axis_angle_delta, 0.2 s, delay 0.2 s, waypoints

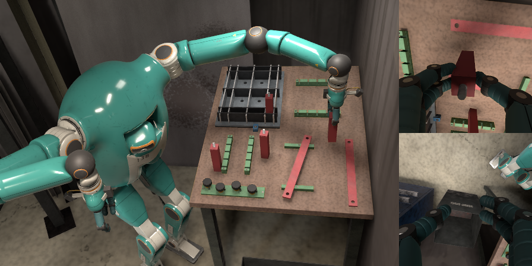R 310 -322 258, 0 0 -100, -68 73 0, 39, tips 0 -29 146, 12 27 147, -12 27 147. L 608 455 161, -3 4 -100, 52 -85 -5, 22, tips 0 18 145, 12 -21 146, -12 -20 146. Base. Camera 1088 -628 1267, -53 49 -69, 77 63 -14

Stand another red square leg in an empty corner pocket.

right position: 0.0 0.0 0.0; gripper: 3.9; thumb: 0.0 0.0 0.0; index: 0.0 0.0 0.0; middle: 0.0 0.0 0.0
left position: 0.0 0.0 0.1; rotation: 0.07 -0.06 -1.00 0.5; gripper: 0.8; thumb: 0.0 -3.1 -1.7; index: 0.0 2.6 -1.1; middle: 0.0 2.7 -1.1
base: 0.2 -0.4 1.6
